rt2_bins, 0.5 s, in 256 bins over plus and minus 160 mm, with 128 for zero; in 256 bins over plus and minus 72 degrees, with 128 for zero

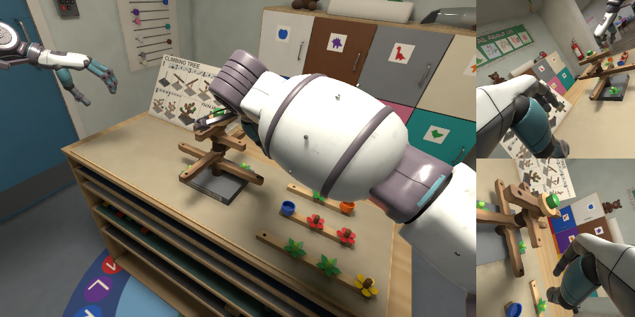R 784 -104 231, 25 -43 -87, 87 48 1, 13, tips 21 34 153, 23 81 155, 9 54 93. L 747 487 243, 30 -29 -91, -66 62 -42, 74, tips 22 -11 153, 34 -105 155, 9 -105 155. Base. Camera 277 -255 572, 73 34 -59, 46 -88 7

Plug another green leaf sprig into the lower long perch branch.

0 177 69 71 127 129 121 226 128 128 128 128 128 128 128 128 128 128 128 128 128 128 128 97 128 128 128 128 128 128 128 128 128 128 128 128
